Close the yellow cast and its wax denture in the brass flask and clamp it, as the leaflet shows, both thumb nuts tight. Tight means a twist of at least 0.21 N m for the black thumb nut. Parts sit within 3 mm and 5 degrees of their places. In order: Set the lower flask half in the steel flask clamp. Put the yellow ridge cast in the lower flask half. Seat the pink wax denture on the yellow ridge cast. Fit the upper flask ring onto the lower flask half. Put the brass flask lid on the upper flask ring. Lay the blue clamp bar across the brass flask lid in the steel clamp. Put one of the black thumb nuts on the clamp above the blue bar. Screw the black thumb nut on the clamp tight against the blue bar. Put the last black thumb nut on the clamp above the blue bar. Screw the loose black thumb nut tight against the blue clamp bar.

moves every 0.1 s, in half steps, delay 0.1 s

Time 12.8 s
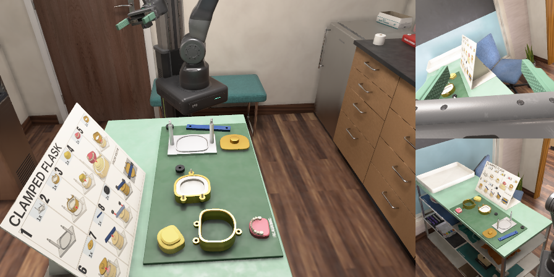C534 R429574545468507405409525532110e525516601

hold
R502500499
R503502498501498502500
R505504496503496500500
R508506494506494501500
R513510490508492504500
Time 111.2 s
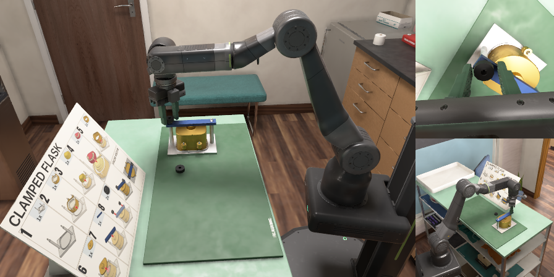C534 R467635472500600501574500568038e555558450

hold
hold
hold
hold
R501498502500526500500
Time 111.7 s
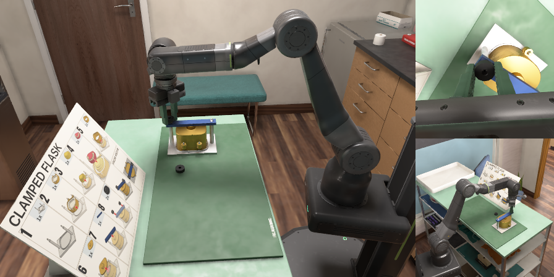C534 R467635472500600501574500568028e556558450

R501498502500574500500
R501498502498606501500
R503498500498616501500
R504498502498618501500
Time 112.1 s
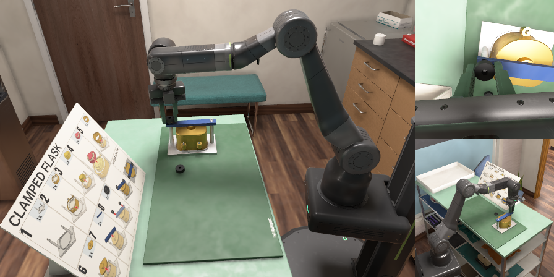C534 R467635472500600501600500505028e555558450

R504498502498618501500
R504498502500618500500
R504498502500618500500
R504498502500618500500
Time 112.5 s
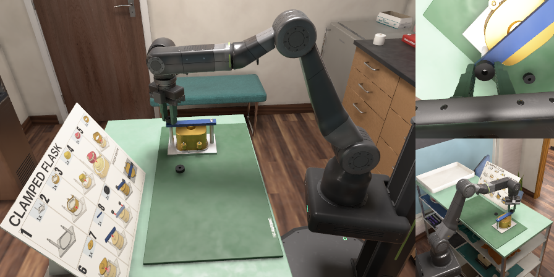C534 R467635472500600500567500425028e555558450

R504498502500618500500
R504498502500618500500
R506498501500620500500
R506498501498620501500
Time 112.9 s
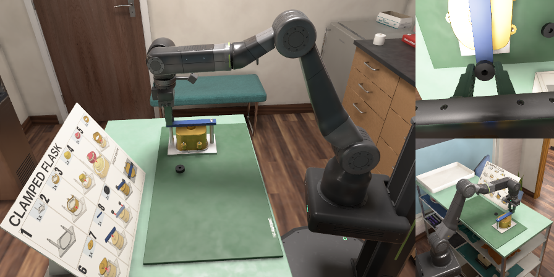C534 R467636472500600500483501401028e555558450

R504498499498618501500
R504498499500618500500
R504498499498618501500
R504498499498618501500
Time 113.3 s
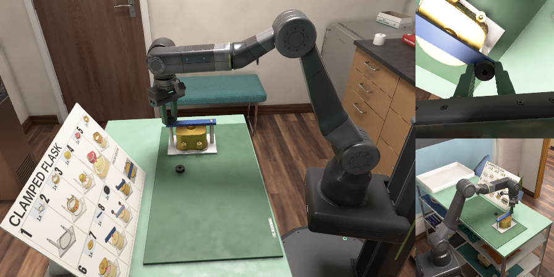C534 R467636473500600500408500462028e555558450

R504498499498618501500
R504498499498618501500
R503498500500618500500
R503498500501618502500
